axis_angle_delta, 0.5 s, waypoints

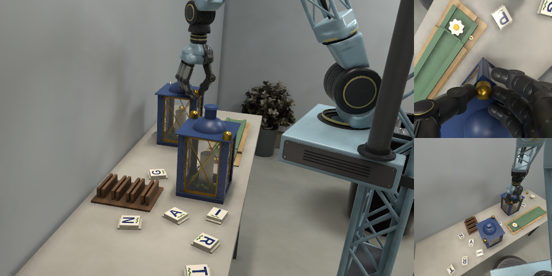R 610 -51 236, 0 0 -100, 59 81 0, 22, tips 0 -23 176, 30 20 177, 0 22 178, -30 20 177. Camera -131 1209 651, 44 -81 -38, -87 -50 7

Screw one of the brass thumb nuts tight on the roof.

position: 0.0 0.0 0.0; rotation: -0.12 -0.14 0.98 0.2; gripper: 3.3; thumb: 0.0 -0.7 0.0; index: 0.0 0.6 0.0; middle: 0.0 0.5 0.0; ring: 0.0 0.6 0.0
